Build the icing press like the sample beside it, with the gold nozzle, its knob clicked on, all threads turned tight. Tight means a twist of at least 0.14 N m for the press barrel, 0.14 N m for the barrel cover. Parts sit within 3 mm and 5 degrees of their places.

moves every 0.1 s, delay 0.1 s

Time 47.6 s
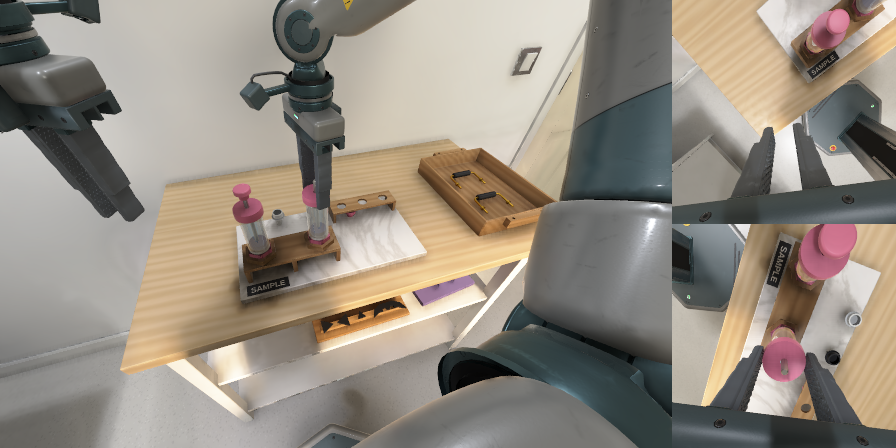C544 R488579347500600500470500595054e565476336 L428556311500600500598500479024e384471239

R500501498499571500500e498502502
R500501498499572500500e498502502
R500501497499572501500e499502503
R500501497499571501500e499502503
R499501497499571501500e498503504
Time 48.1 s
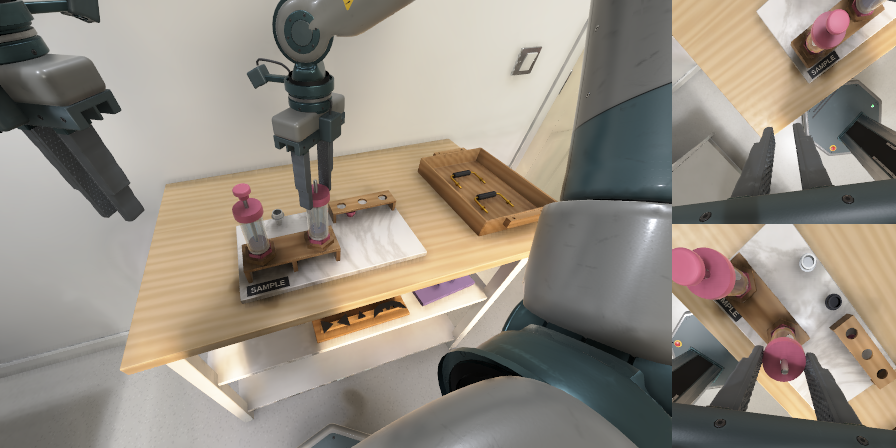C544 R488579347500600501568499574054e565476336 L428556311500600500598500479024e384471239

R499501498499571501500e498504504
R499501498499572501500e498504504
R499501498499571501500e498504504
R499501498499571501500e498504504
R499501498499567501500e498504504
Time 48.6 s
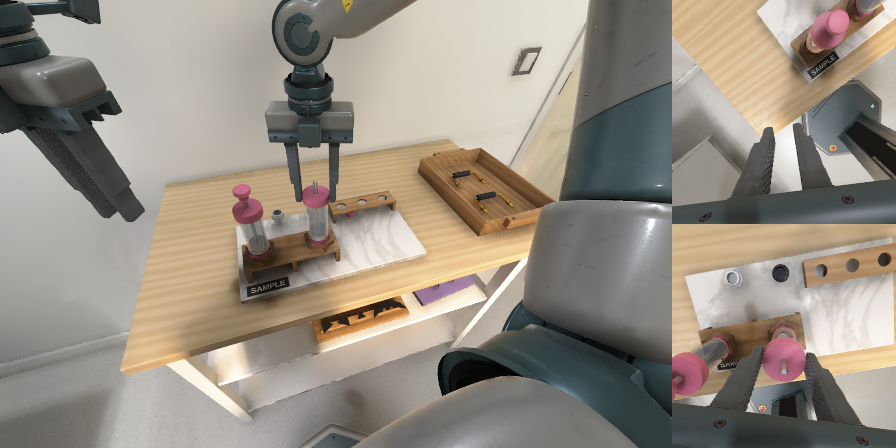C544 R488579347500600501598500479054e565476336 L428556311500600500598500479024e384471239

R499501498500549501500e498504504
hold
R499500498500509500500
hold
hold
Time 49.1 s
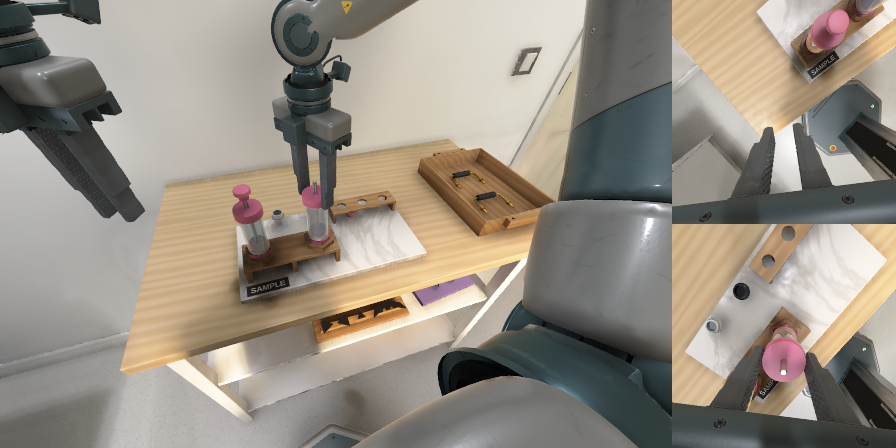C544 R487579347500600501574500432054e565477337 L428556311500600500598500479024e384471239

hold
R500500499500500500513
hold
R500500499
hold
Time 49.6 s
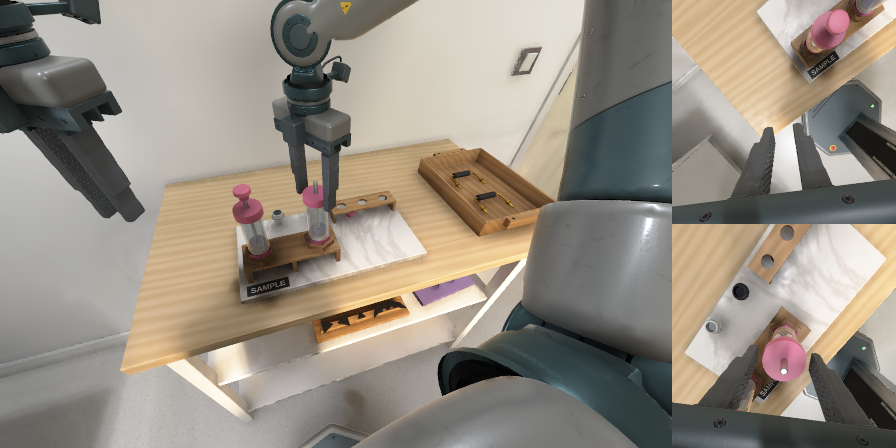C544 R487580347501600501573500432067e564477337 L428556311500600500598500479024e384471239

R500499498500487501500e504511509
R500499498500465500500e509521516
R500499498500445500500
R500499500500434500500e510528521
R500499499500431500500
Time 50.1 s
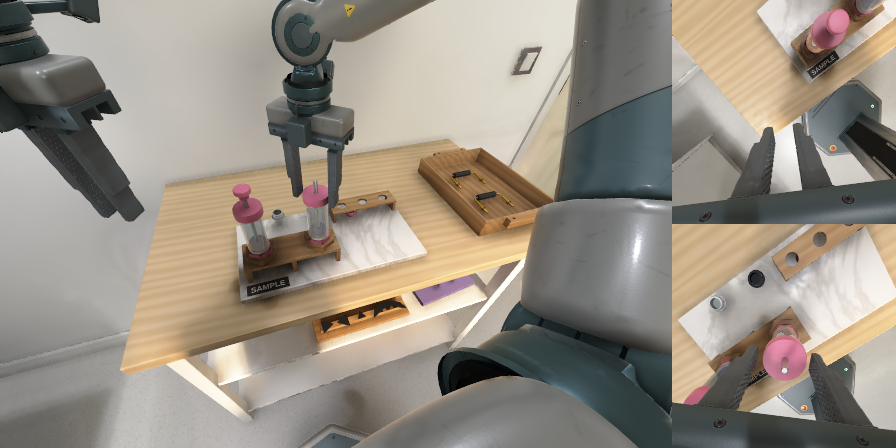C544 R487579347500600500597500478067e568483342 L428555311500600500598500479024e384471239

R500499499500430500500e508527519
R500499498501429500500
R500499499500429500500e505525516
R500499499500429500500
R501499499500430500500e503523514
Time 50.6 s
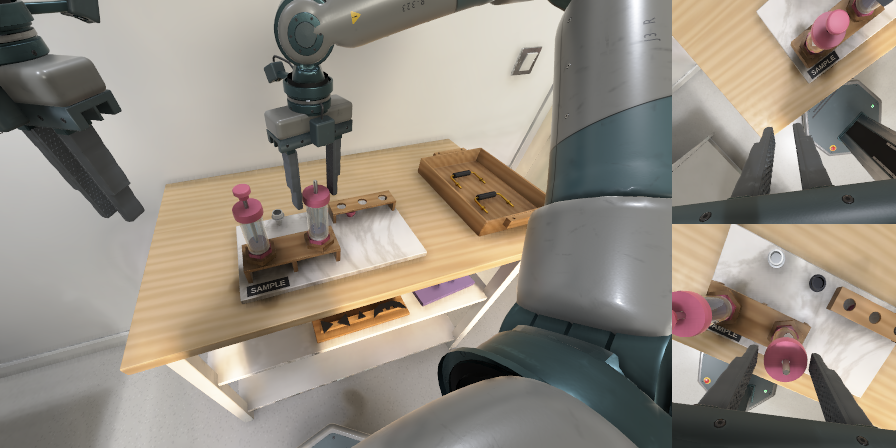C544 R487579347500600500568500573067e571494349 L428556311500600500598500479024e384471239

R501499499500430500500
R500499499500429500500e501522512
R500499498500429500500
R500499498500429500500e500520511
R500498499501430500500
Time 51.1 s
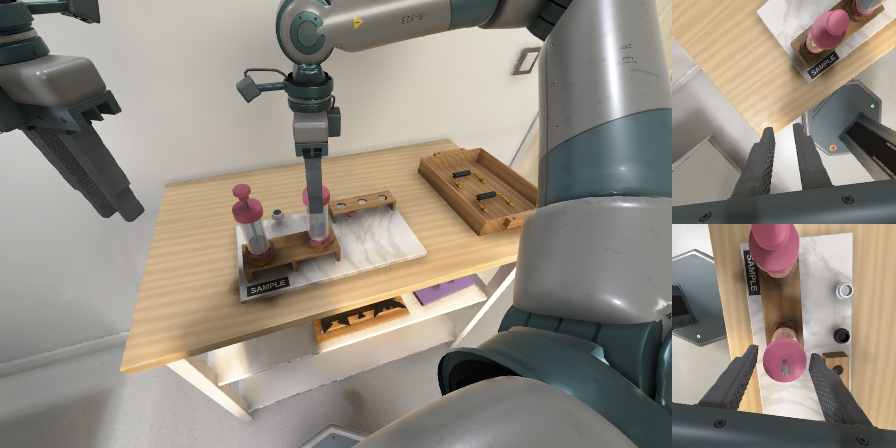C544 R487579347500600500472500596067e572502353 L428556311500600500598500479024e384471239

R500499499501429500500e499519510
R500499499500429500500
R500499498500429500500e498519509
R500499499500430500500
R500499498501430500500e497518508
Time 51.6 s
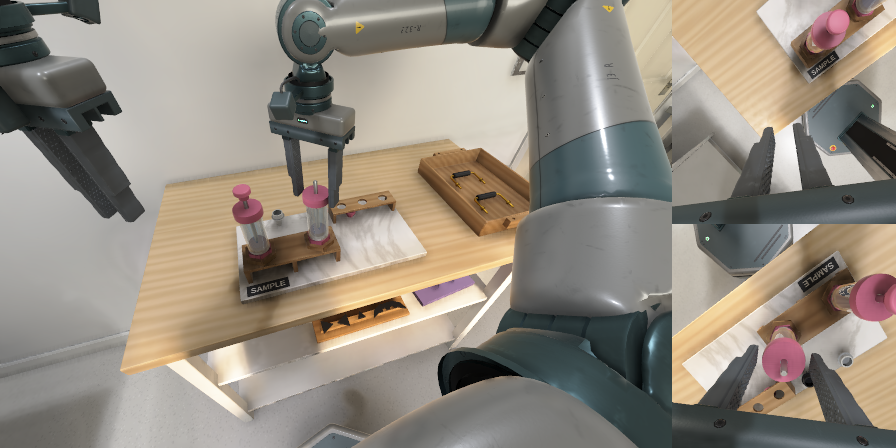C544 R487579347499600500403500524067e572509356 L428556311500600500598500479024e384471239

R500499499501442499500
R500499498500464500500
R500499499500484500500
hold
R500499499500499500485
